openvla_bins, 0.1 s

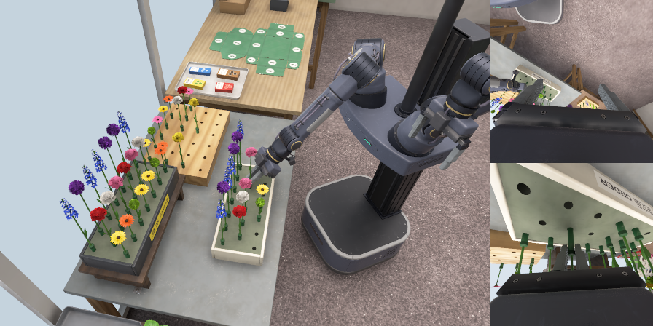R 21 61 1358, -63 66 41, 34 71 -62, 14. L 476 -38 942, -18 70 69, 37 70 -61, 110. Base. Camera 1914, 1 -66 -75

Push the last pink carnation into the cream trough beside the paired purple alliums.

128 132 133 128 128 128 30 128 128 128 128 128 128 255 128 128 128
